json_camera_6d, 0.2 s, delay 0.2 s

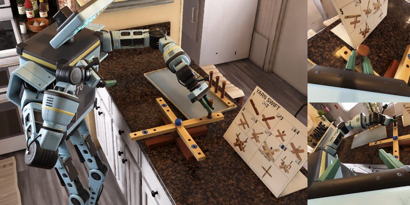R -206 -124 1553, 51 -10 85, 65 69 -30, 110. L 275 31 1806, 59 81 2, -62 47 -62, 17. Base. Camera 1209, 1 -82 -58
{"right": {"position": [-0.206, -0.124, 1.553], "rotation": [0.561, -0.712, -0.422, 0.652, 0.694, -0.305], "gripper": 0.110}, "left": {"position": [0.275, 0.031, 1.806], "rotation": [0.511, -0.360, -0.781, -0.625, 0.469, -0.625], "gripper": 0.017}, "base": [0.000, 0.000, 0.000]}

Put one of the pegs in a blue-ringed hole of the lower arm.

{"right": {"position": [-0.205, -0.123, 1.553], "rotation": [0.561, -0.712, -0.422, 0.652, 0.694, -0.305], "gripper": 0.110}, "left": {"position": [0.275, 0.031, 1.807], "rotation": [0.511, -0.360, -0.781, -0.624, 0.469, -0.625], "gripper": 0.030}, "base": [0.000, 0.000, 0.000]}
